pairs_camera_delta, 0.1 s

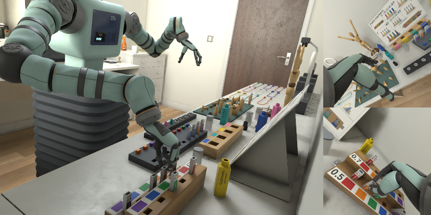R 10 146 609, -8 96 28, 81 22 -54, 6, tips 13 26 104, 14 50 105, 6 38 53. L 137 -228 1225, -10 95 29, -91 -21 36, 81, tips 13 10 103, 18 -89 104, 3 -90 105. Base. Camera 396, 10 -95 -29

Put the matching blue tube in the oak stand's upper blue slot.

R: position x=+10 y=-23 z=+19 grip=+3 thumb thumb_x=+0 thumb_y=-1 thumb_z=+0 index index_x=-1 index_y=+4 index_z=+0 middle middle_x=+0 middle_y=-1 middle_z=+4 | L: position x=+0 y=+0 z=+0 rotation rx=-0.1 ry=+0.0 rz=+0.0 thumb thumb_x=+0 thumb_y=+0 thumb_z=+0 middle middle_x=+0 middle_y=+0 middle_z=+0 | base forward=+0 left=+0 turn_left=+0.0
